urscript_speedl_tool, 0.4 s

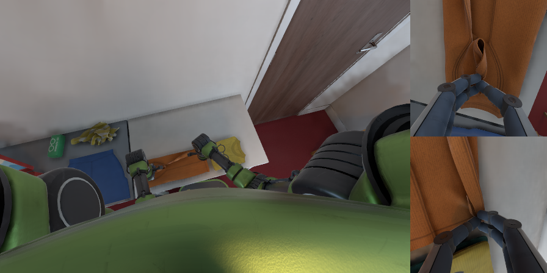R -28 955 289, -12 89 44, -23 -45 86, 0, tips 0 -5 145, 12 6 147, -12 5 146. L -310 939 147, -5 98 20, 25 21 -95, 0, tips 0 4 145, 12 -4 147, -12 -5 147. Base. Camera 988, 0 93 37, 100 0 0

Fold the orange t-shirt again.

speedl(in_tool([0.000, -0.004, 0.001, -0.01, -0.01, 0.00]), a=5) # right
rq_move(255) # right
set_thumb([0.000, 0.000, 0.000]) # right
set_index([0.000, 0.000, 0.000]) # right
set_middle([0.000, 0.000, 0.000]) # right
speedl(in_tool([0.000, 0.015, 0.015, -0.03, 0.00, 0.00]), a=5) # left
rq_move(255) # left
set_thumb([0.000, 0.000, 0.000]) # left
set_index([0.000, 0.000, 0.000]) # left
set_middle([0.000, 0.000, 0.000]) # left
set_base([0.000, 0.000, 0.000])
